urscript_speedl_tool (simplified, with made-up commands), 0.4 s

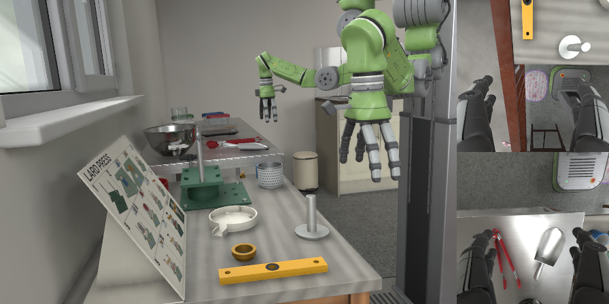R 171 194 1620, 0 100 0, 8 0 -100, 126, tips 18 -74 147, 18 74 147, -18 74 147, -18 -74 147. L 267 193 689, 0 100 0, -8 0 100, 126, tips 18 74 147, 18 -74 147, -18 -74 147, -18 74 147. Base. Camera 399, -2 21 98, 100 7 0

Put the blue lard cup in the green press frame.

right: speedl(in_tool([0.001, 0.000, 0.000, 0.00, 0.00, 0.00]), a=5)
right: rq_move(0)
right: set_thumb([0.000, 0.000, 0.000])
right: set_index([0.000, 0.000, 0.000])
right: set_middle([0.000, 0.000, 0.000])
right: set_ring([0.000, 0.000, 0.000])
left: speedl(in_tool([-0.001, 0.000, 0.000, 0.00, 0.00, 0.00]), a=5)
left: rq_move(0)
left: set_thumb([0.000, 0.000, 0.000])
left: set_index([0.000, 0.000, 0.000])
left: set_middle([0.000, 0.000, 0.000])
left: set_ring([0.000, 0.000, 0.000])
set_base([0.190, -0.038, 0.028])
